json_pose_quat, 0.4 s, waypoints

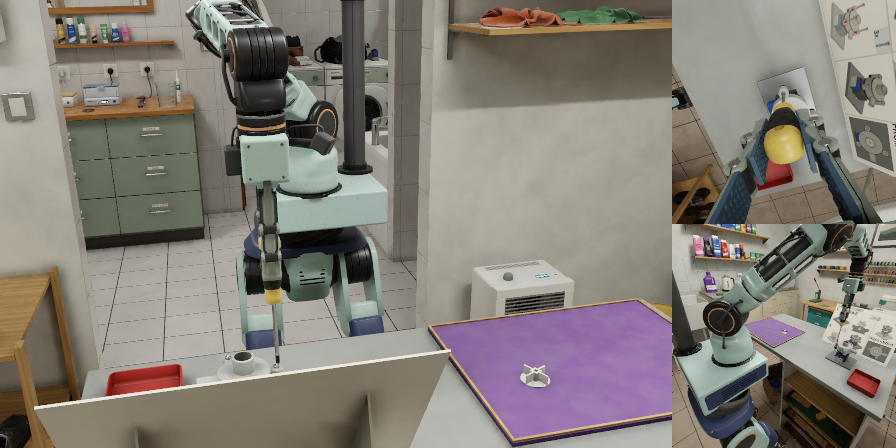R 590 -158 277, 0 0 -100, 100 -5 0, 30. Base. Camera 1452 -252 636, -92 20 -34, 22 97 -2
{"arm": {"position": [0.590, -0.158, 0.277], "rotation": [0.000, -0.724, -0.690, -0.002], "gripper": 0.030}, "base": [0.000, 0.000, 0.000]}

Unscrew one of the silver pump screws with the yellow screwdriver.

{"arm": {"position": [0.589, -0.158, 0.277], "rotation": [0.000, -0.942, -0.337, 0.001], "gripper": 0.000}}
